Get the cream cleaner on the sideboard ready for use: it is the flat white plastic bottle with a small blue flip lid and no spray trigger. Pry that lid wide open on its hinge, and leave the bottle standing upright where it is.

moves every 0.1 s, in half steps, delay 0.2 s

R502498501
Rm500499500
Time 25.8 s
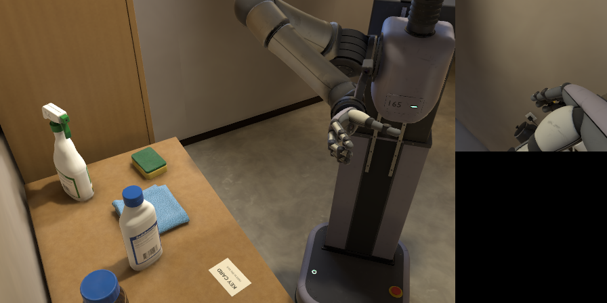C540 R554614390546483413411495454081t513490603i518589604m503590605r489590602e511597490

Ri498500500m500484499r500491501
Ri496500500m500463488r500464495
Ri496500500m501453468r502447473
Ri497500500m502465463r502458456
Rm501485474
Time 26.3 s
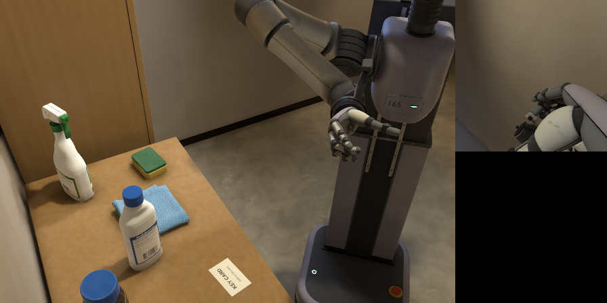C540 R554614390546483413411495454073t513490603i515589604m503561599r489564601e511597490

Rr501496482
Rm500499495r500499494
Rt500501500m500500496r500500496
R487500506507506498500t500509501i500492501
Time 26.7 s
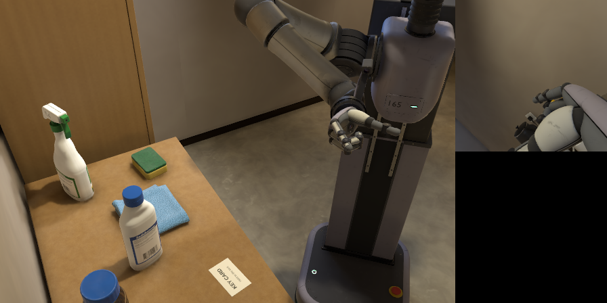C540 R554614390546483413411495454061t513489603i513589604m505537566r492533559e511597490

R463500513517514496500t500507502i500493502m500500498r500501498
R424500528529524492500t500522503i500479503m501500497r500500498e476522572
R391502541539532488500t500505501i500495501m500500499r500500499e456564595
R369504549545536485500t501517500i501483500m500500499r500500498e449600596
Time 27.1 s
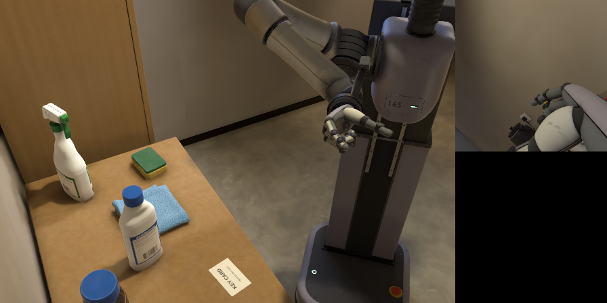C540 R550614391541487410409499459050t513497605i513582606m505537562r491534556e511597493

R359506552547536484500t501527496i502473496m500500497r500500497e457612582
R356510549549536485500t500495499i500505499m500500501r500500501e468608560
R357514547549536485500t499490499i499512499e482582540
R355518546551538486500t499480499i498521499m500500502e490556526
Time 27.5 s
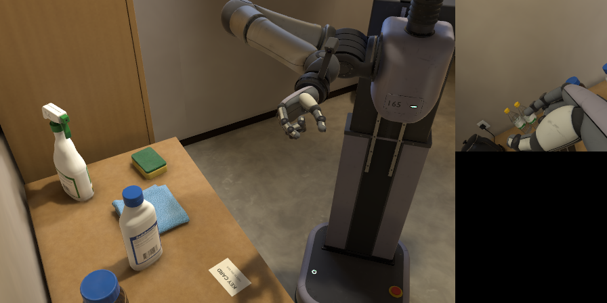C540 R526615400521508403403516481013t513521605i514556606m505537560r491534553e503611508

R353520545549538485500m500500501e498524516
R354524543549538485500e500506506
R353528541549538485500i500502500
R354536537549538485500
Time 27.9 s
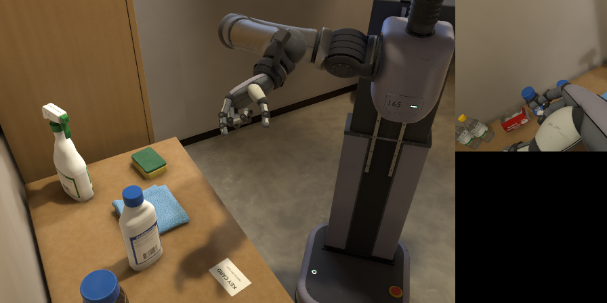C540 R500619408502535406404527508043t512502604i512577605m505537562r491534556e501622514

R356544533549540485500
R362556527548540487500
R366570522548540487500
R386580511547538489500
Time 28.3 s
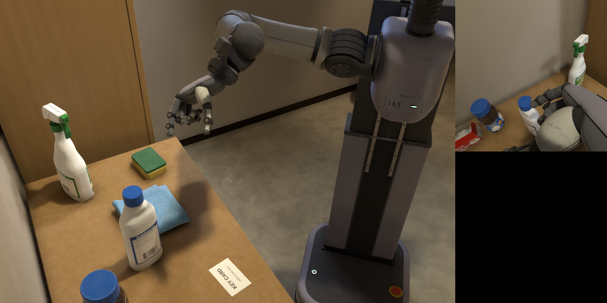C540 R474627416487561422412529538045t512500604i512579605m505537562r491534556e501620512

R411584501543534489500
R443578492536530491500
R468566489529524492500
R485544490519516497500
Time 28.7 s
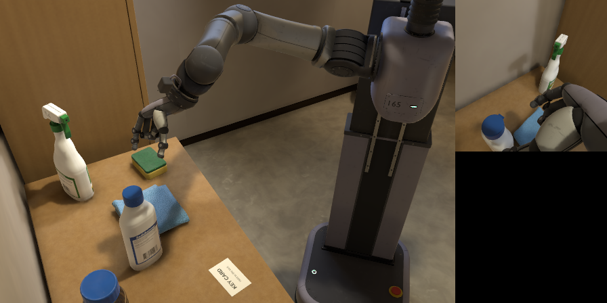C540 R454641419479581445425523562045t512500604i512579605m505537562r491534556e503612501

R496522494
hold
hold
R502498501500500500500
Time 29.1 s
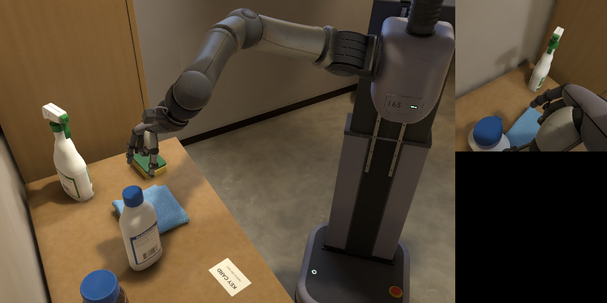C540 R451649417477587456432517571045t512500604i512579605m505537562r491534556e505610491

hold
hold
R501506487500498500500t500501500i500499500
R500516474t501509501i501492501m500500499r500500499
